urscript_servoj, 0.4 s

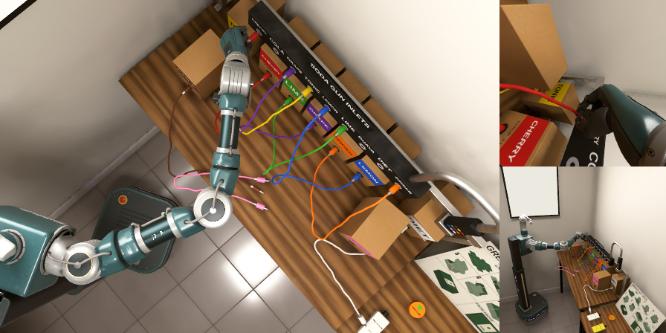R joints 89 50 -80 64 90 -42 -66, 774 -341 276, 63 -35 -70, 49 87 0, 0, tips 16 37 123, 23 51 124, 6 44 71, -10 40 64, -21 40 57. Torso joints 730. Base. Camera 343 -493 1338, 8 2 -100, 33 -94 1
servoj([1.5587, 0.8803, -1.3969, 1.1101, 1.5769, -0.7310, -1.1486])
rq_move(255)
set_thumb([0.016, 0.037, 0.123])
set_index([0.023, 0.051, 0.124])
set_middle([0.006, 0.044, 0.071])
set_ring([-0.010, 0.040, 0.064])
set_little([-0.021, 0.040, 0.057])
set_torso([0.730])
set_base([0.000, 0.000, 0.0000])

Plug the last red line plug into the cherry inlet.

servoj([1.5578, 0.8776, -1.3965, 1.1065, 1.5792, -0.7310, -1.1516])
set_thumb([0.017, 0.055, 0.117])
set_index([0.020, 0.037, 0.117])
set_middle([0.006, 0.044, 0.067])
set_ring([-0.010, 0.040, 0.060])
set_little([-0.020, 0.040, 0.055])
